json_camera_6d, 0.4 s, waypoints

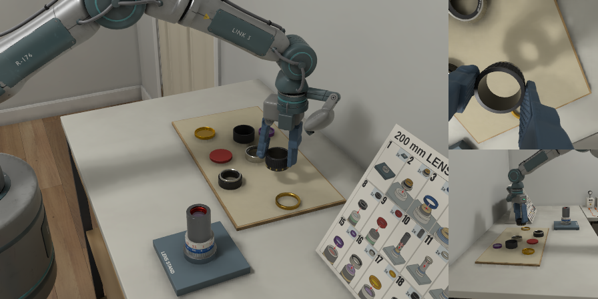R 148 22 1228, 2 85 53, 91 20 -35, 54. Base. Camera 757, 0 -85 -53
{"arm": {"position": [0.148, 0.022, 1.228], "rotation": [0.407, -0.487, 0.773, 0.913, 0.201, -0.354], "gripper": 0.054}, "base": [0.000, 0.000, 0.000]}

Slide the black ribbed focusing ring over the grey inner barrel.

{"arm": {"position": [0.063, 0.035, 1.090], "rotation": [0.408, -0.483, 0.774, 0.913, 0.205, -0.353], "gripper": 0.041}, "base": [0.000, 0.000, 0.000]}
